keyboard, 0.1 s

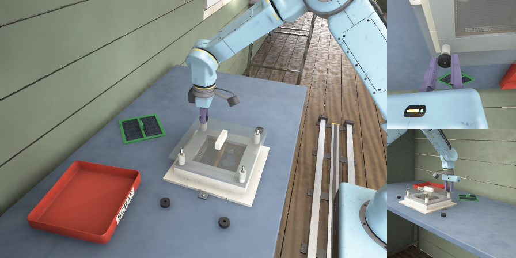R 31 488 738, 1 100 0, -24 0 -97, 25. Base. Camera 585, 0 58 81, 100 0 0

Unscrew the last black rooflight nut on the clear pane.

> d3 w1 q12 x25
